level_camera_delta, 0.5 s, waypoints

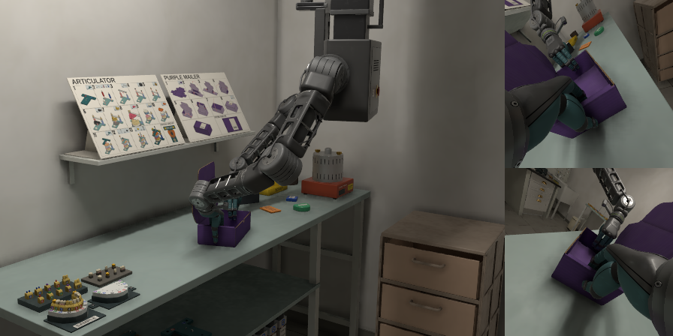R -72 625 2114, -5 98 -21, -24 -22 -95, 3, tips 18 42 121, 25 59 125, 9 60 125, -10 43 55. L -124 640 1910, 1 100 7, -23 7 -97, 4, tips 16 -29 126, 20 -48 118, 4 -48 120, -10 -48 117. Base. Camera 671, 0 20 98, 100 0 0

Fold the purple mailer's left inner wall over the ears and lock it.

R505513500501500499497t502526487i496482493m497482492r500499501 L501504498500499500496t504466486i500511493m500512490r500511493 B500500500
